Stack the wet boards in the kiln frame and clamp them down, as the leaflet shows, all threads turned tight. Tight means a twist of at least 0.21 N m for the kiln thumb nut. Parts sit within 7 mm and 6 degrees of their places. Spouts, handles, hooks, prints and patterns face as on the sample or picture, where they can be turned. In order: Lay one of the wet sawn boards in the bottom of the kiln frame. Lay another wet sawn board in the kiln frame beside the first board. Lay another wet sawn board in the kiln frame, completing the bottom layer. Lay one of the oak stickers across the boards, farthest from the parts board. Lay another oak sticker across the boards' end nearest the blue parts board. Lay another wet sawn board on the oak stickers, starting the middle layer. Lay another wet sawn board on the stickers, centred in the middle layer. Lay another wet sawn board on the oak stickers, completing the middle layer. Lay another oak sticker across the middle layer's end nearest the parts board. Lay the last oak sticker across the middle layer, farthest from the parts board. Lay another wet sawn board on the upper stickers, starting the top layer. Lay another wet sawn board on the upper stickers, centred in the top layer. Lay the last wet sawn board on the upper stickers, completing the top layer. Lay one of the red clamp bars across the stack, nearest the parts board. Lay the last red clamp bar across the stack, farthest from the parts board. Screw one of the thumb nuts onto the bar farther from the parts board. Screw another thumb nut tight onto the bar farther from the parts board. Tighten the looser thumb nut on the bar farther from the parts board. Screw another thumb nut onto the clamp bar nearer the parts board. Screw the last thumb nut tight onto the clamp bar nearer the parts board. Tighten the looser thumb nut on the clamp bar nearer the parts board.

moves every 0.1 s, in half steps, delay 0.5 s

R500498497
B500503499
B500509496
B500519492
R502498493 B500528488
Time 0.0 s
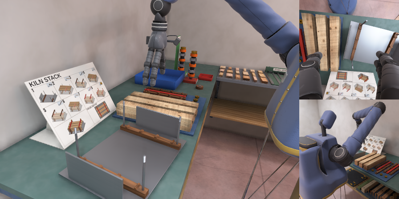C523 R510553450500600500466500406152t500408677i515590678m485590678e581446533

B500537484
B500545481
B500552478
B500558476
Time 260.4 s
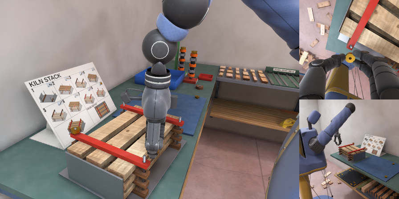C523 R506577358500600503510497599017t500480675i515518677m485520677e555445444

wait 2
R496500498
R492502499
R480504501503500500500
R471506504
R474510501
R484514500
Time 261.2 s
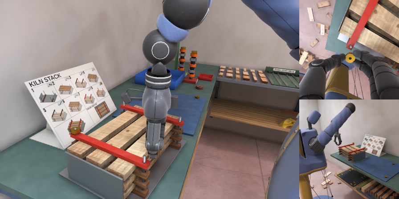C523 R506578359500600503510497599017t500480675i515518677m485520677e555445444

R494514500
R500512500
R502508499
R500504497
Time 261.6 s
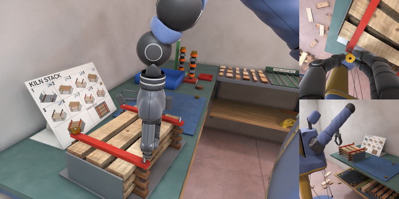C523 R501579359500600504510496599017t500480675i515518677m485520677e553446442

hold
hold
R503498497
hold
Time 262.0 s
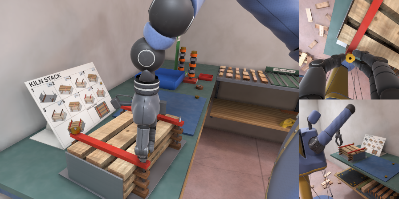C523 R500582360500600504510496599017t500480675i515518677m485520677e551448442

hold
hold
R502500499
R502504499498500501500
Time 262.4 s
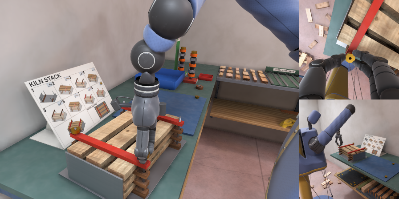C523 R500583360500600504510496599017t500480675i515518677m485520677e551448442

R502508499497500500500t500518493i500488496
R503510497497500500500
R503508497497500500500
R503506497
R503502497498500501500
hold
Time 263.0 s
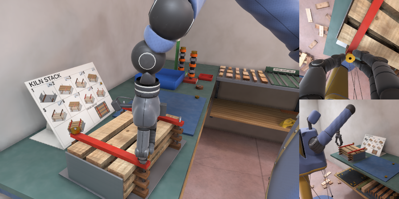C523 R500584360500600503510497599017t500480675i515518677m485520677e551449443

hold
R503500497500524500500
R502500496500550500500e492516509
R500500497500574500500
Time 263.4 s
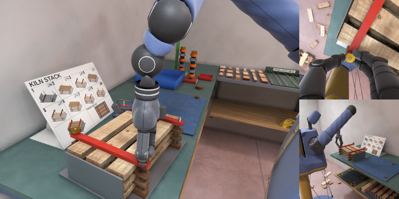C523 R500585360500600501510499599017t500480675i515519677m485520677e550451444

R500500497500592500500
R500500497498602501500e487536525
R500500497498602501500
R502500499500602500500
